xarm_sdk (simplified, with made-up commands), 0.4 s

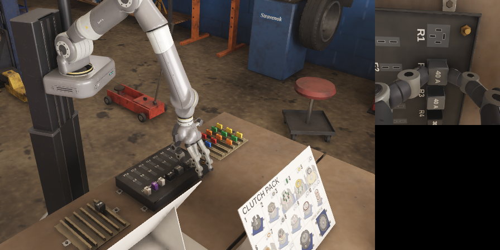R 571 -122 72, 6 -3 -100, 89 -44 7, 21, tips 0 -23 174, 30 95 176, 0 21 177, -30 95 176. Base. Camera 878 -1318 983, -21 83 -52, 97 26 2
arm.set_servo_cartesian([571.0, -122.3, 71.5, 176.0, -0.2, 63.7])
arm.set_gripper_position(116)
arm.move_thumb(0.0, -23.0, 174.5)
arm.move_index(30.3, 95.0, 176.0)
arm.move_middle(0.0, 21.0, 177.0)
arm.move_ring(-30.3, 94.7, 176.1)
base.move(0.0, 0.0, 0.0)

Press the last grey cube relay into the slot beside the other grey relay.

arm.set_servo_cartesian([571.3, -123.1, 66.1, 176.1, -0.1, 63.8])
arm.set_gripper_position(32)
arm.move_thumb(0.0, -10.1, 169.4)
arm.move_index(30.3, 94.6, 176.1)
arm.move_middle(0.0, -0.1, 168.8)
arm.move_ring(-30.3, 94.8, 176.0)
